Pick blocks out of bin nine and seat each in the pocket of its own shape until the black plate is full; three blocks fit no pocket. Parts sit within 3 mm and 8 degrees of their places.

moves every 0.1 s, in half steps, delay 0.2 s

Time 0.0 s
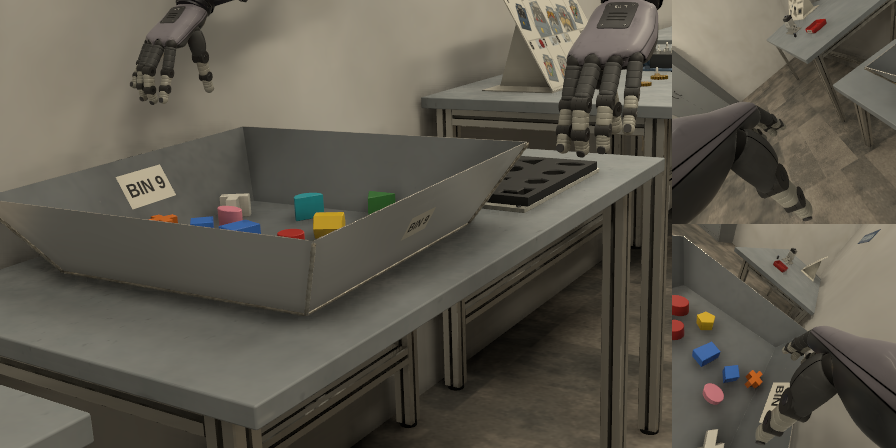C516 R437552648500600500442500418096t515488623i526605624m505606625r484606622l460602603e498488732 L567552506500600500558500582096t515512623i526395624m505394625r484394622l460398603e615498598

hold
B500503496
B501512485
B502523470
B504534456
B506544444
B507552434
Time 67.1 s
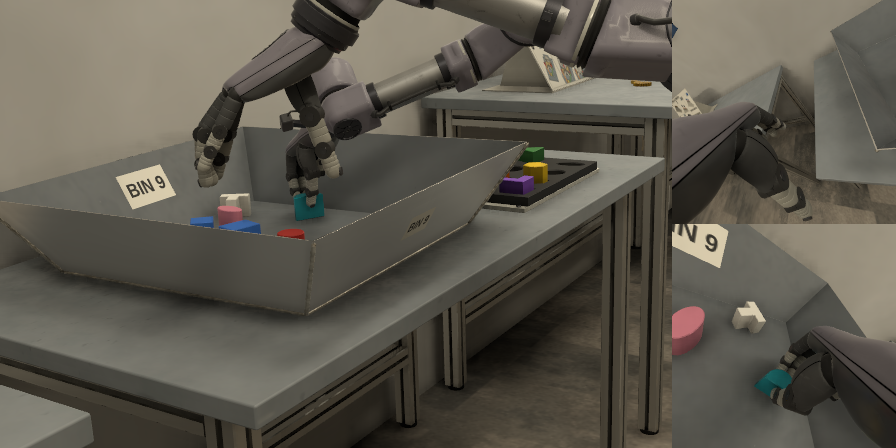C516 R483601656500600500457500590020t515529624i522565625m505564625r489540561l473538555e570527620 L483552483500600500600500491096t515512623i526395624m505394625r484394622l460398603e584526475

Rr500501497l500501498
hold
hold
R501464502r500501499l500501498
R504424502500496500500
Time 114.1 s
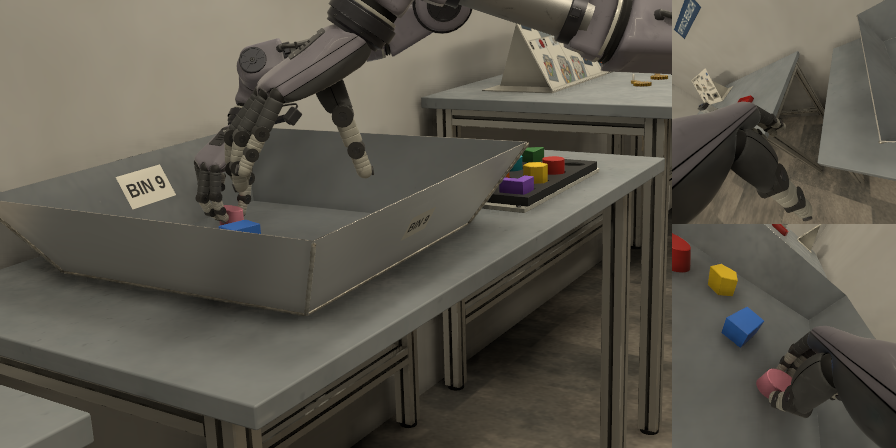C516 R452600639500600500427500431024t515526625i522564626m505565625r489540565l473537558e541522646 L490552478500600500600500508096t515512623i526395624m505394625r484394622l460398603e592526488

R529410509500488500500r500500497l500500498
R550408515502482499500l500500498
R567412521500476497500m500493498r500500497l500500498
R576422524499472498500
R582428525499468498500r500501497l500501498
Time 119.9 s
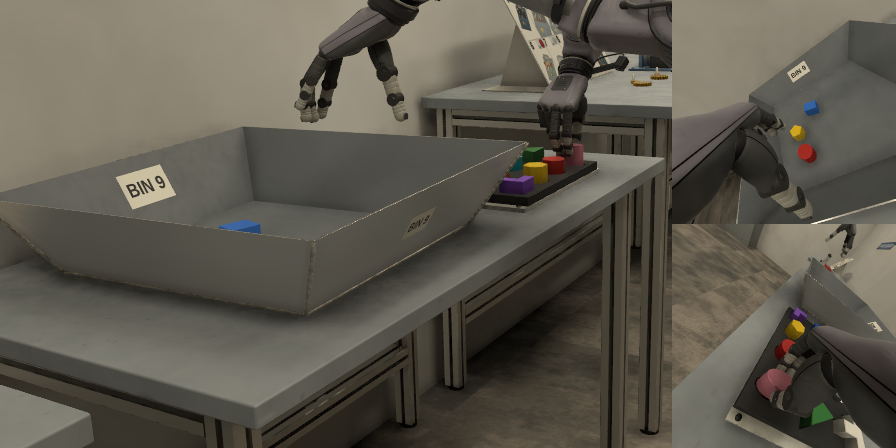C516 R607597710502600498439500421022t514526624i522563626m505564625r488543556l472540551e682529687 L505552565500600500590500457096t515512623i526395624m505394625r484394622l460398603e598526523

hold
R500500500
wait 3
R500502500t501508499i500495499m500497499
Rt500501500i500499500m500499500
Rt500499500i500501500m500501500
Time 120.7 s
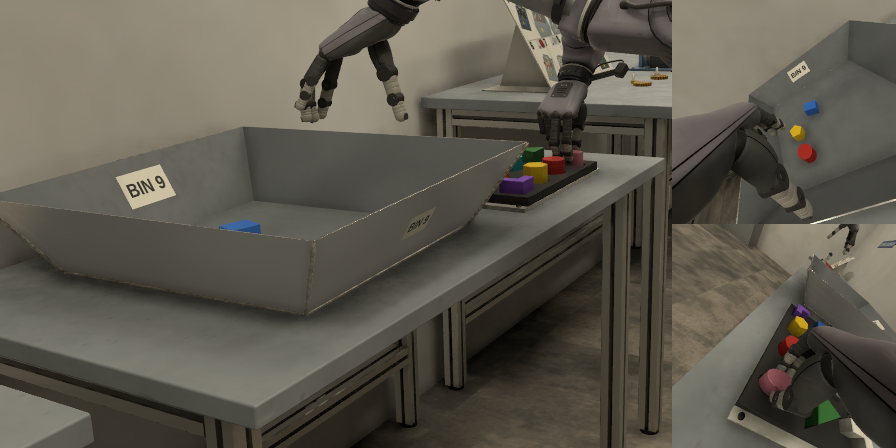C516 R607600710501600498439500421023t514526624i522563626m505564625r488543556l472540551e681530686 L505552565500600500590500457096t515512623i526395624m505394625r484394622l460398603e598526523

R500502500
Rt500500499i500501500m500501500
R500496500t500499500i500502500m500502500
R500466500t500496500i501505500m500505500
R500430500t500493500i501510500m500509500r500498505l500499504
R501400502t501491500i501511500m500511500r500499505
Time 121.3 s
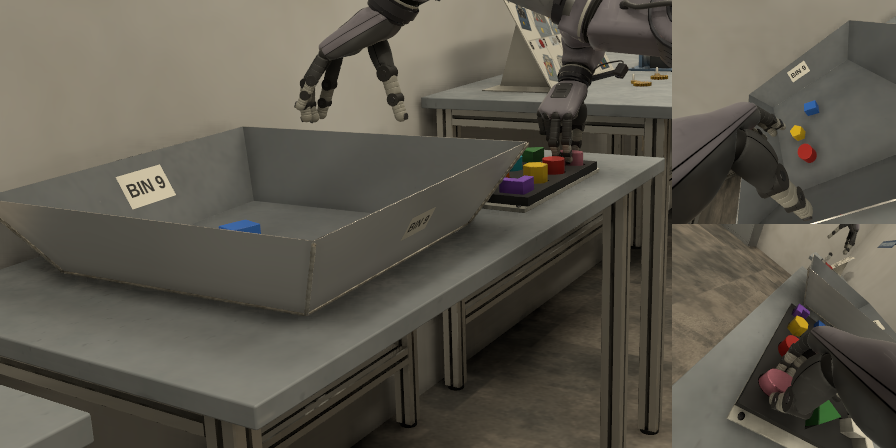C516 R607600710501600498439500421027t514524624i522565626m505566626r488543556l472540551e681530686 L505552565500600500590500457096t515512623i526395624m505394625r484394622l460398603e598526523

R501388502t501490500i501511500m500511500r500499505l500499504
R500398500t500489500i501511500m500511500r500499505l500499504
R500424500t500489500i501511500m500511500r500499505l500499504
R500456500t500489500i501511500m500511500l500499503
R500486500m500508500
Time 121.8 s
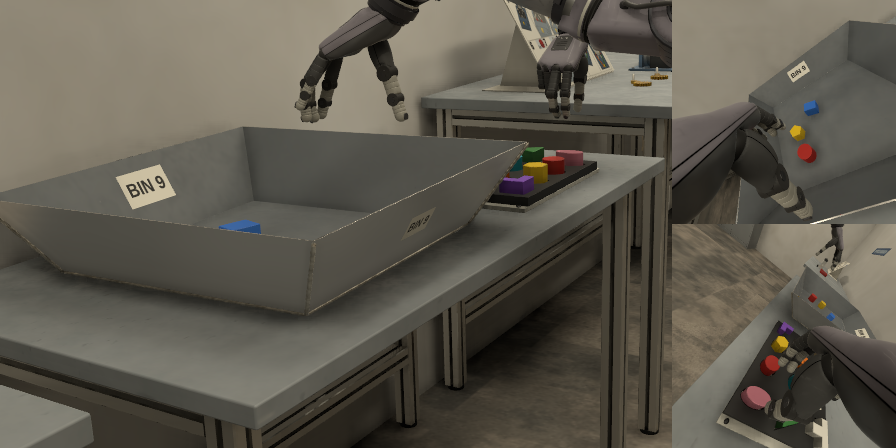C516 R607576710501600499439500421055t515511625i524581626m505581626r489541562l473539556e690524694 L505552566500600500590500457096t515512623i526395624m505394625r484394622l460398603e598526523

Rt500497500l500500501
hold
hold
hold
hold
R498500501
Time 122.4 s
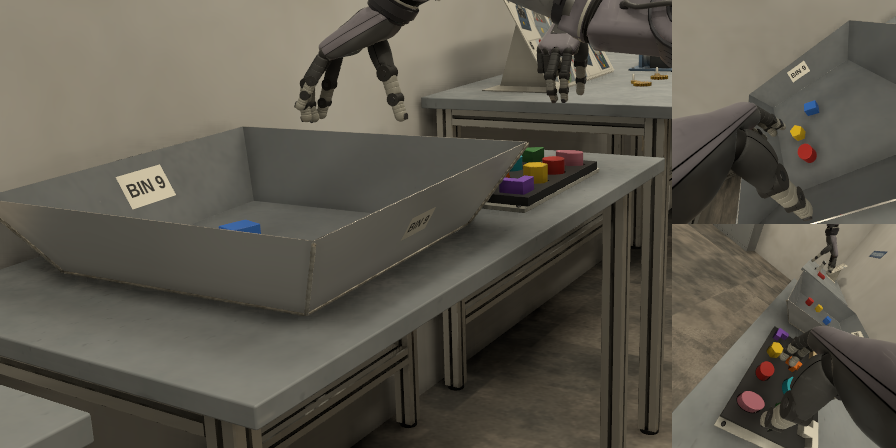C516 R607570710501600498439500421077t515501625i525592626m505593626r489540566l473538559e691522698 L505552565500600500590500457096t515512623i526395624m505394625r484394622l460398603e598526523

hold
hold
hold
hold
hold
hold
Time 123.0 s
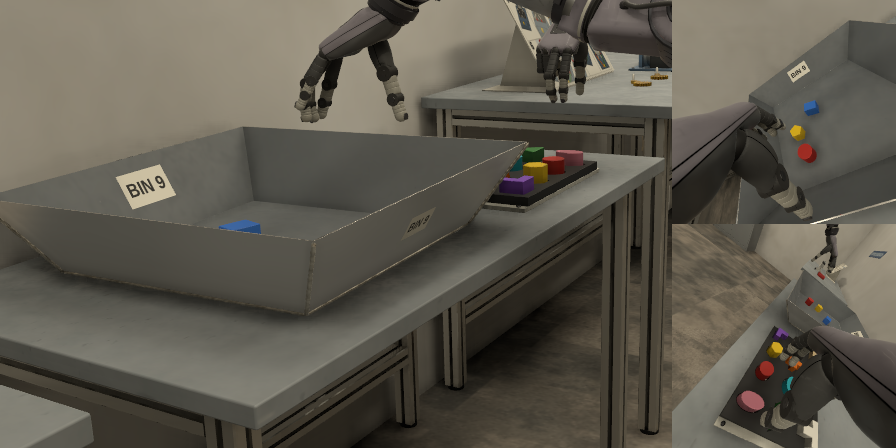C516 R607570710501600498439500421077t515501625i525592626m505593626r489540566l473538559e691522698 L505552565500600500590500457096t515512623i526395624m505394625r484394622l460398603e598526523

hold
hold
hold
hold
hold
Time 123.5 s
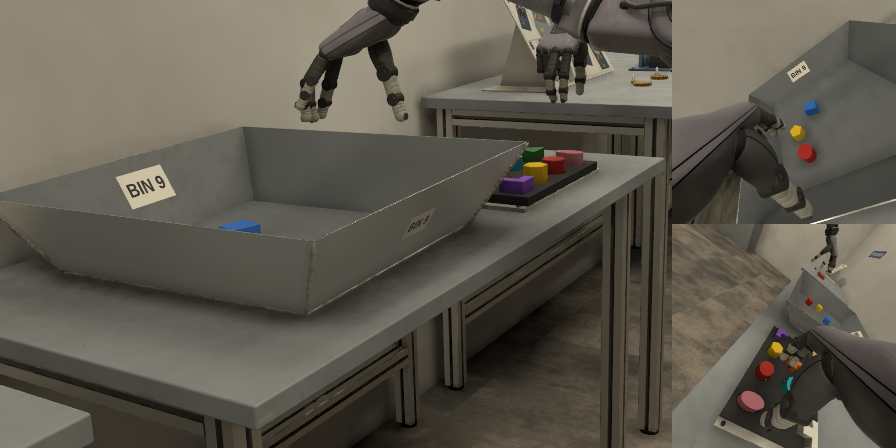C516 R607570710501600498439500421077t515501625i525592626m505593626r489540566l473538559e691522698 L505552565500600500590500457096t515512623i526395624m505394625r484394622l460398603e598526523

done
